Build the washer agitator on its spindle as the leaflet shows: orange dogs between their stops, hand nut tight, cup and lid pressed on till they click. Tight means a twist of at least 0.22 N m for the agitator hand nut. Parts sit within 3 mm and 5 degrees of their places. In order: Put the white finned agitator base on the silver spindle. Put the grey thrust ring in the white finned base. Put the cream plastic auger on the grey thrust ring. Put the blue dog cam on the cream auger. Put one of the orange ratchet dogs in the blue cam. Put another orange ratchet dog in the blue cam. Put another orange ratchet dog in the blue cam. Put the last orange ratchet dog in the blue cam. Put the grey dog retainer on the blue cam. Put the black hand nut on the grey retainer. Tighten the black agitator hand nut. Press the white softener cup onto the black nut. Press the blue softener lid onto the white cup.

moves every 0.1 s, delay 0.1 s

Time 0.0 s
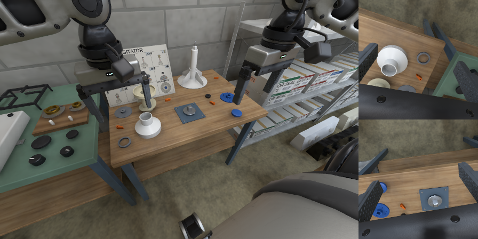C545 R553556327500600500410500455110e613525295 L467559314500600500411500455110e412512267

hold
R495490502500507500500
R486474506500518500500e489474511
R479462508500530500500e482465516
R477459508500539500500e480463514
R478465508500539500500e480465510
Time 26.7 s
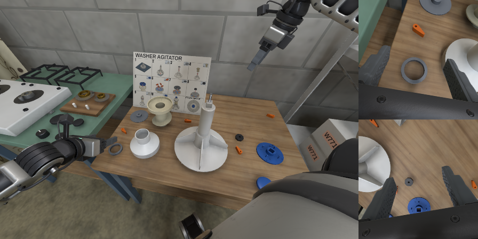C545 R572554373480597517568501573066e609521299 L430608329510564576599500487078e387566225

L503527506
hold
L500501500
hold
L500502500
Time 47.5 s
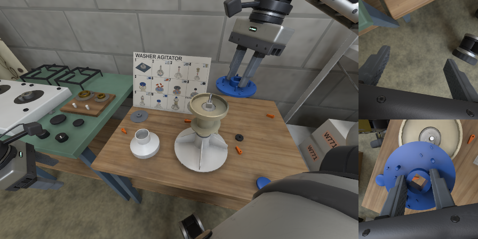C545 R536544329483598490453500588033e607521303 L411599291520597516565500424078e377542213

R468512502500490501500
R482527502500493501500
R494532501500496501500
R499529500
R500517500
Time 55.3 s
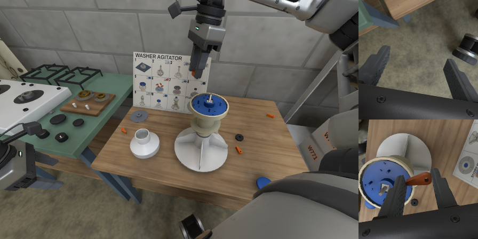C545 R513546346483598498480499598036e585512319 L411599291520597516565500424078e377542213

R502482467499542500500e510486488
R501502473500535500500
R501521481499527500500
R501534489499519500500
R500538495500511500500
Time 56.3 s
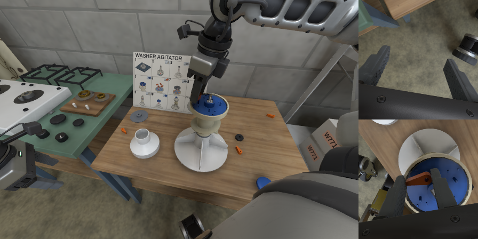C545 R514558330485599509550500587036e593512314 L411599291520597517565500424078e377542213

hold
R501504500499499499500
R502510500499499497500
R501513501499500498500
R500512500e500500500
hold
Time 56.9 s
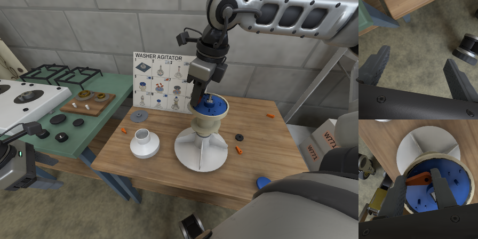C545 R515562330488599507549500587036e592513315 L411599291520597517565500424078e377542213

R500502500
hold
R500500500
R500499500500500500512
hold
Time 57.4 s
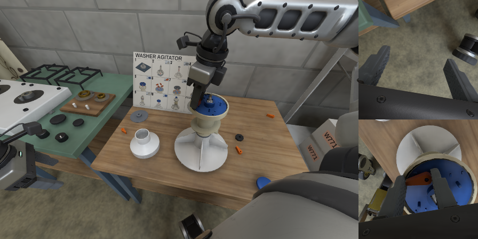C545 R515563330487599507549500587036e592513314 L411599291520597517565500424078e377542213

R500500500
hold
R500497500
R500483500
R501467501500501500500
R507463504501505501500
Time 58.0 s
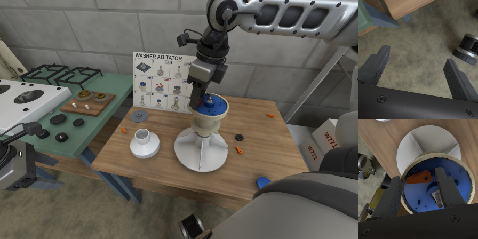C545 R515560330487599507549500587048e592512314 L411599291520597516565500424078e377542213

R515469508502511502500
R532481516503519504500
R547494524504525505500
R555508528505528505500
R557518529506529504500
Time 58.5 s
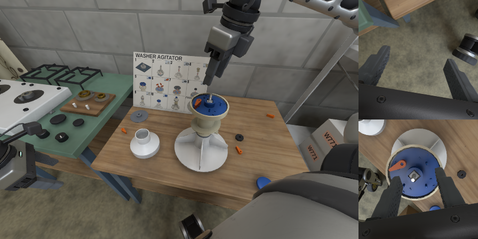C545 R528547337485598516570500571048e602515307 L411599291520597517565500424078e377542213

R558526528506529503500
R557530528507528503500
R556533527507527502500
R555535527507526501500e514525471
R554536526507525500500e510523475
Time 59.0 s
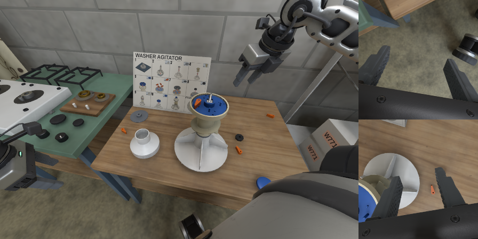C545 R556559351490594532595500530048e616532290 L411599291520597517565500424078e377542213

R554537526507523500500
R553538525507521500500
R553541524506520499500
R552541524505519498500e501504495
R552541523505517498500
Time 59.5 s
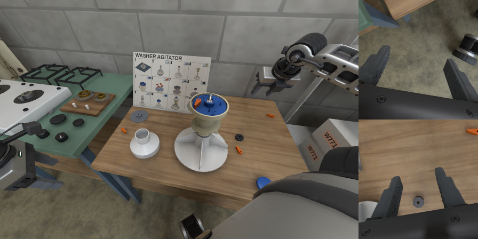C545 R588581365507589544599501483048e620540279 L411599291520597517565500424078e377542213

R551542523505515498500
R550543522504514498500e497485514
R549544522503513498500e493481524
R547544522503511498500e487485531
R541539519503509498500
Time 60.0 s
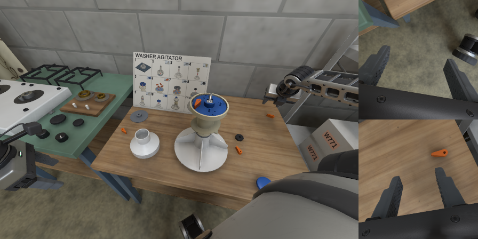C545 R613601376521586546591500458048e618536285 L411599291520597517565500424078e377542213

R533532515503508499500
R518519509
R505507504
hold
hold
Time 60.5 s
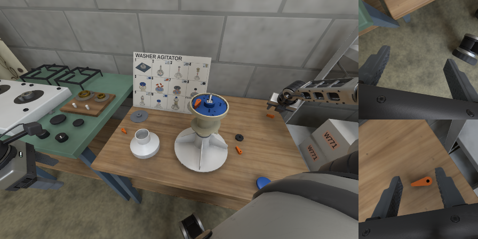C545 R630618383529584546584501446048e612534297 L411599291520597517565500424078e377542213

hold
hold
R500509500500498499505
R500518501500497499500
R500520501
R500518500500499500500e493507506
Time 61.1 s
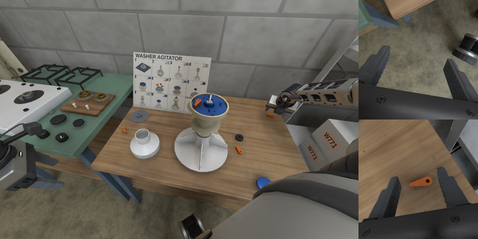C545 R630620384529584546585500448053e610534299 L411599291520597517565500424078e377542213

R500511499
hold
hold
hold
R500500500500500500460
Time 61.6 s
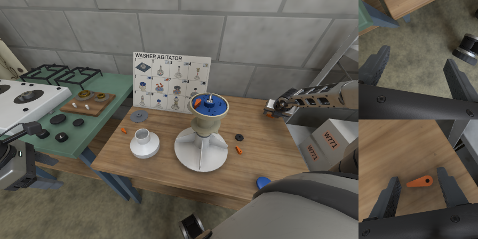C545 R629626384528584547586500449053e609536301 L411599291520597517565500424078e377542213

R500500500500500500460
R500500500500500500460
hold
R500498500
R499486500500498500500
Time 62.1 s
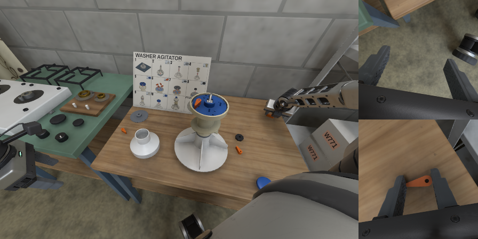C545 R629626384528584547586500449036e609536301 L411599291520597517565500424078e377542213

R497472499500495500500
R487462494500486500500
R475457489500476500500e524495459
R465455484500469500500e522495456
R458454480500467501500e516498459
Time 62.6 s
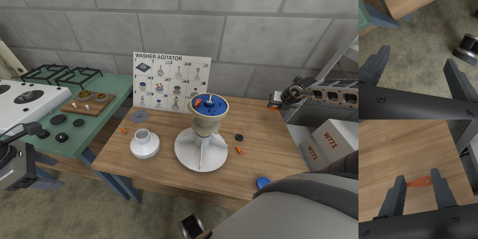C545 R622609380515584553596499473036e617534288 L411599291520597517565500424078e377542213

R454456477500465501500e512501464
R451457475500464501500e508502470
R449460473499462500500e505503478
R448461472499461500500e502505488
R447462471499460501500
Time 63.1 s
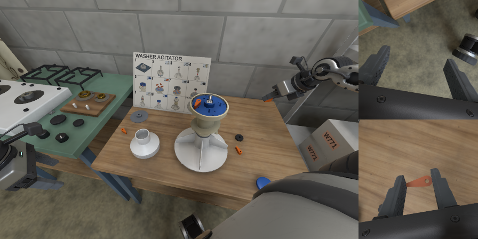C545 R596585367480584551592499538036e623534270 L411599291520597516565500424078e377542213

R447463470499458501500
R446465468499457501500
R446465467499456501500
R447466466499455501500e494499526
R447468466499455500500e491497534
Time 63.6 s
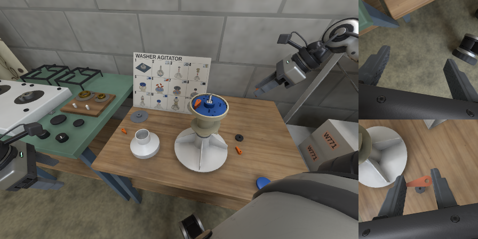C545 R568565350450584521538499592036e622534272 L411600291520597516565500424078e377542213

R447469465499455500500
R448470464499455501500
R448473464499455501500
R448477464499455500500
R451485466499455500500
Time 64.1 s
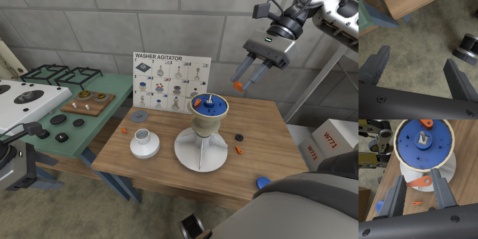C545 R540549331451584477457499590036e615530292 L411599291520597517565500424078e377542213

R458494469499458500500e465483541
R473507479499468501500e474488527
R488517490500480501500
R497525496500490500500
R499527499500497500500
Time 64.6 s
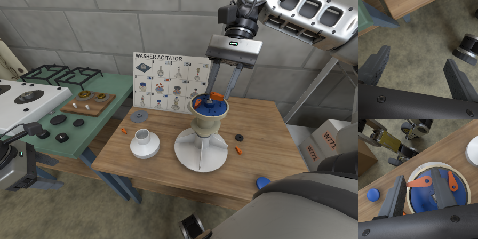C545 R525552320472584453413500550036e601524310 L411599291520597517565500424078e377542213

R500517500
R501506500
hold
hold
R500506501500501499500
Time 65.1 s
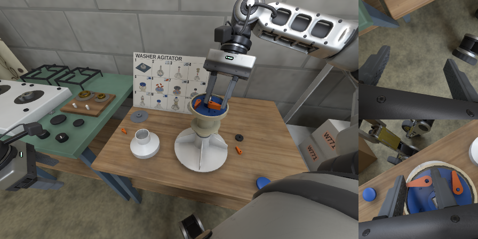C545 R525558320473584453413499549036e601526310 L411600291520597517565500424078e377542213

R500511501501502499500
R500513501
R500512500
R500508500
hold
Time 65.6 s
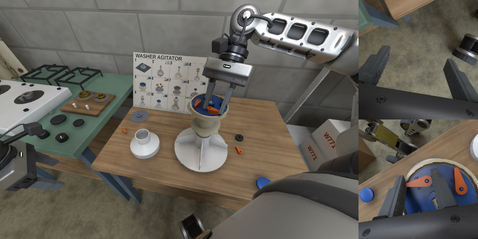C545 R525563320473584454414500551036e602527309 L411599291520597517565500424078e377542213

hold
hold
R500500500500500500512
hold
hold
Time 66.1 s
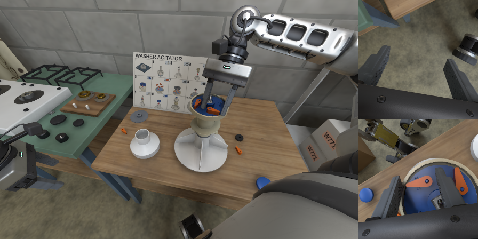C545 R525564320473585454414500551048e602527309 L411600291520597517565500424078e377542213

R500500500
R500498500
R500488500
R500477500
R500474500
R500477500
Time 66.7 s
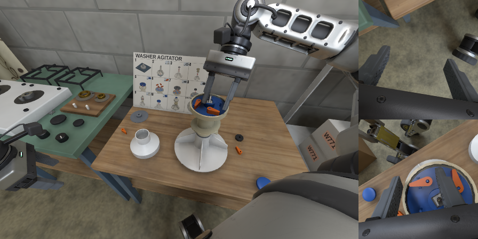C545 R525557320473585454414500551048e601526310 L411599291520597517565500424078e377542213

R500486500
hold
hold
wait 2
B500500499
B497500493
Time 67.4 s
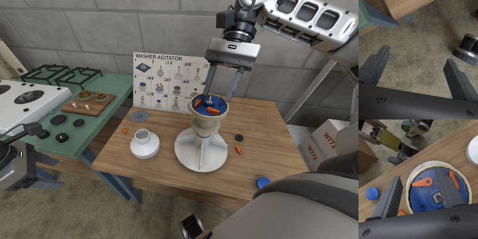C545 R525552320473585454414500551048e600525310 L411599291520597517565500424078e377542213

B492500482
B486500469
L501499500 B480501457
R501500500 B475501447
L501500500 B472502438
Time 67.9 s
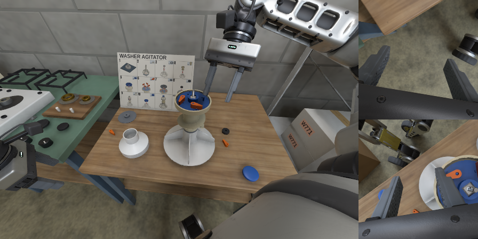C545 R525552320473584454414500551048e598525313 L411600291520597516565500424078e376542212

B469502431
B467502426
R501500499 L500500500 B466502424
B467503425
B468503427
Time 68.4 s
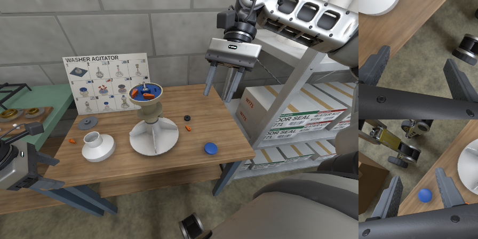C545 R525552320472584454414500551048e597525315 L411600291520597516565500424078e376542212

B470502432
B472501439
B476501448
R499500500 B481501458
L499500500 B487501470
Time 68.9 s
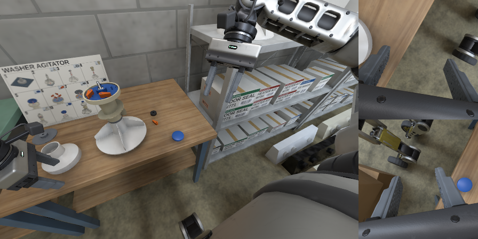C545 R525552320472584454414499551048e598525313 L411600291520597516565500424078e376542213

R498500501 L499500500 B493500483
L499500499 B498500496
B500500508
B500500520
B500500531
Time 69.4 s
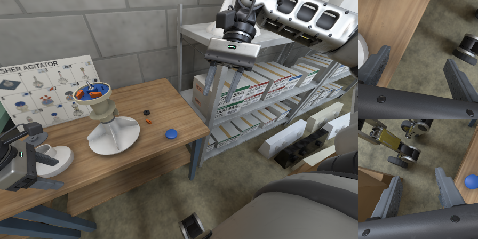C545 R525552320473584454414500551048e601525310 L411599291520597516565500424078e377542214

R499500500 L499500499 B500500542
B500500551
B500500559
B500500566
B500500572
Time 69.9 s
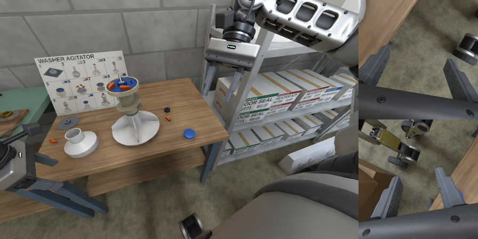C545 R525552320473584454414500551048e600525311 L410599290520597517565500424078e377542213

R499500500 B500500576
B500500578
B500500578
B500500576
B499500572
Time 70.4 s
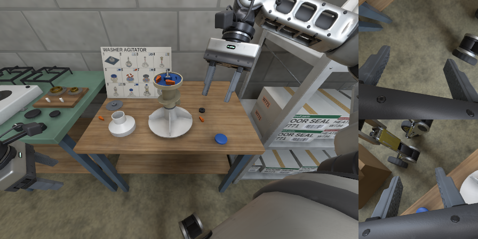C545 R525552320473584454414500551048e603525308 L410599290520597517565500424078e376542217

B499500567
B500500560
R501500500 B501500552
B500500542
B500500532
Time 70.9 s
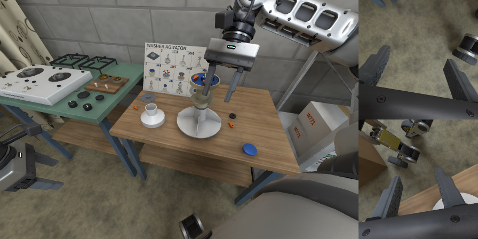C545 R525552320473584454414500551048e602525309 L410600290520597517565500424078e377542215

B500500521
B500500510
R501500500 L501500501 B502500498
B505500486
B510500474
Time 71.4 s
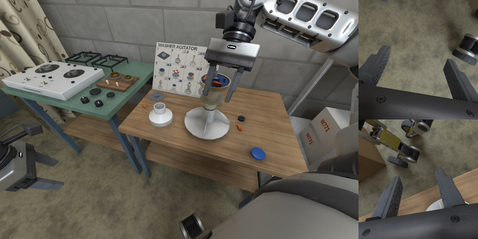C545 R525552320473585454414500551048e600525311 L411599291520597517565500424078e377542212

L500500501 B515499463
R501500500 B519499453
B522499444
L501500501 B525499436
B527498430
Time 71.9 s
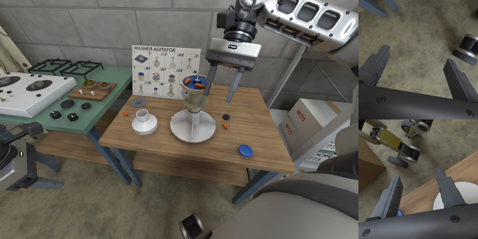C545 R525552320473585454414500551048e599525312 L411599291520597517565500424078e377542209

B529498426
L500500500 B530498424
B531498422
B530498423
B529498426
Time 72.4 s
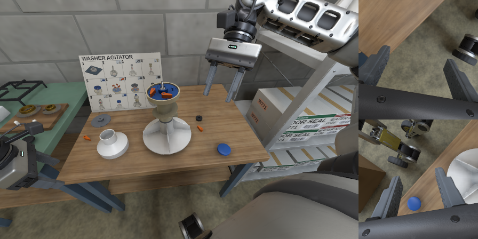C545 R525552320473585454414500551048e599525312 L411600291520597516565500424078e378542209

B527498431
B525498436
B522498444
B518499453
R500500500 B514500463
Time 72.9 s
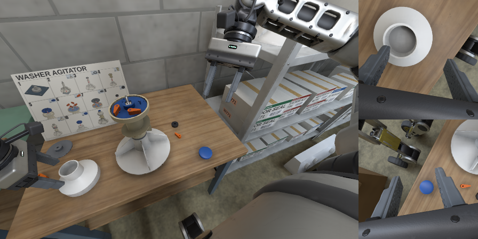C545 R525552320473584454414500551048e599525311 L411600291520597516565500424078e377542211

L499500499 B510500474
L499500499 B505500486
R499500500
hold
L500500499
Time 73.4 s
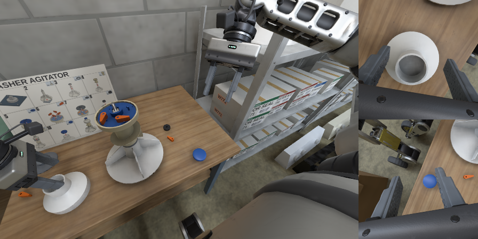C545 R525552320473584454414500551048e600525310 L411599291520597516565500424078e377542214

hold
hold
R491518506501500499505
R481536513502501499500
R474548517503501498500
R472554519504502498500
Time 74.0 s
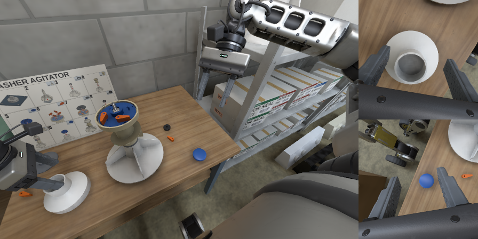C545 R521560323473585455414500551053e598526313 L411600291520597517565500424078e377542213

R471557520505502497500
R471557521506503497500e472511518
R470556521507503497500e469511517
R471556521507503497500e466516516
R471557520506502497500e464519514
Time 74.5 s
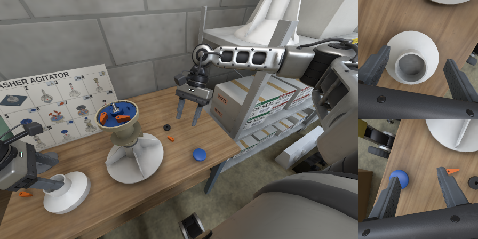C545 R506590334477590464416500554053e583533323 L411600291520597517565500424078e377542213

R471556520505502497500
R475548517504502498500
R480537514503501499500
R489521508
R496507503
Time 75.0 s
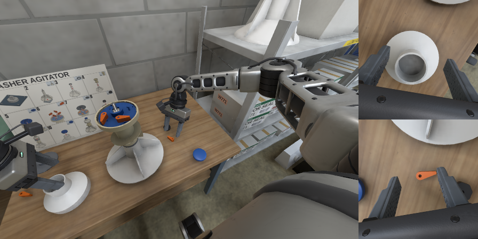C545 R492617343481594471418501557053e564544328 L411600291520597516565500424078e377542213

R500500501501501500500
hold
hold
R500509500
R500517501
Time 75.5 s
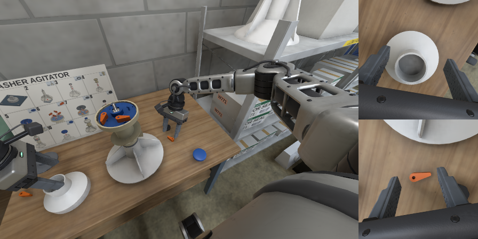C545 R491619344481594472418500557053e563544328 L411600291520597517565500424078e377542213

R500521501
R500518500
R500511500
hold
hold
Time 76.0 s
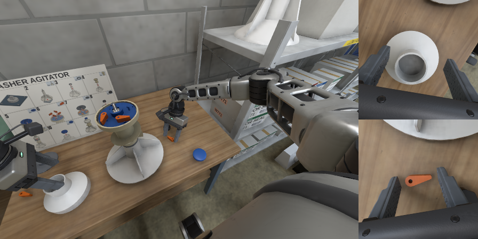C545 R491627344480594472418500557053e561549328 L411600291520597517565500424078e377542213

hold
R500500500500500500460
R500500500500500500460
R500500500500500500464
hold
R500492500
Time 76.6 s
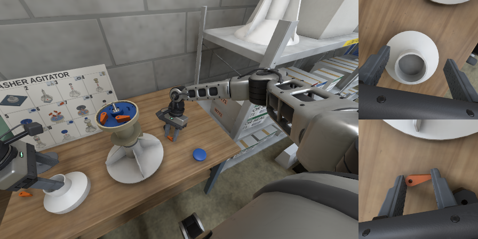C545 R491627344480594472418500557036e561549328 L411600291520597517565500424078e377542213

R500477500
R498460499500502500500
R496448498500504500500
R494441497500506500500e510469502
R491437495500508500500
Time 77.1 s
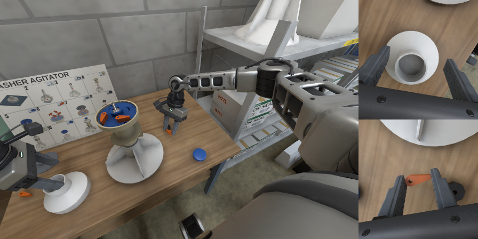C545 R490615344480594473419500559036e564542329 L411600291520597517565500424078e377542213

R488436493499509500500
R486437491499511500500
R483439490499513500500
R480440488500515500500
R477441487500518500500
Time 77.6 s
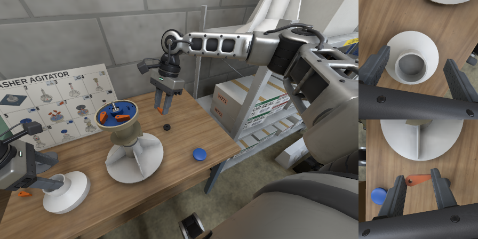C545 R484580340475594477431500572036e566526329 L411599291520597517565500424078e377542213

R474443485500521500500e484468498
R471448483499524500500e482466496
R467456481499526500500
R471478483500524500500
R480506489500519501500
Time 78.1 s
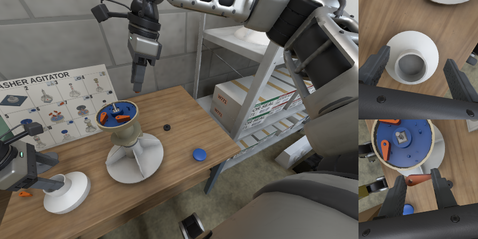C545 R468548331468594489468500595036e556509327 L411600291520597516565500424078e377542213

R490525495500512501500
R496531499
R499524500
R500512500
hold
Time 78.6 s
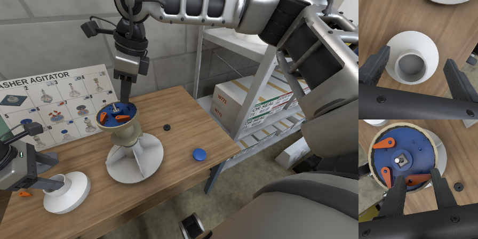C545 R463558328466594495487500599036e553511328 L411600291520597516565500424078e377542213

hold
R501505500500500499500
R501510500500500498500
R500513500
R500512501
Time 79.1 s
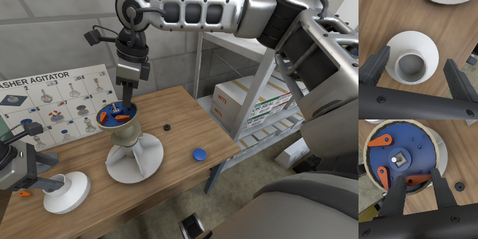C545 R463561328467594495487500599036e553512328 L411600291520597517565500424078e377542213

hold
R501502500
hold
hold
R500500500500500500512 L500500500500500500475
hold
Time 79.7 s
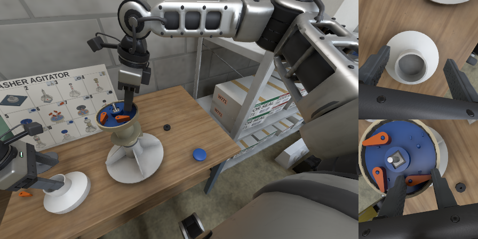C545 R463564328467594496487500599036e553513329 L411600291520597517565500424078e377542213

hold
hold
R500497500 L496500500500499500500
R500483500 L478499497498492502500
R501468501 L457499495495482504500
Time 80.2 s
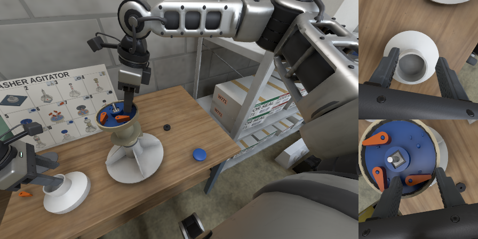C545 R463563328467594495487500599048e553513329 L410600291520597517565500424053e377542213

R507461504 L442503493492470506500
R517463508 L436512491489462507500
R534476518e528493495 L440526491489463506500
R549491525e541502494 L447537492490470504500
R556504529e546511493 L460540493493480503500
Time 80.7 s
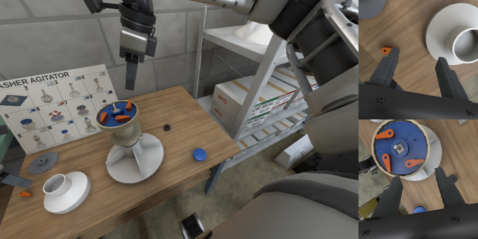C545 R471546332467594496487500599048e560507326 L381605287503600507595499469053e376541212

R557511529 L472537495496489502500
R557514528 L485522498498495501500
R555514528 L496508500
R549510525
R538506519500500499500
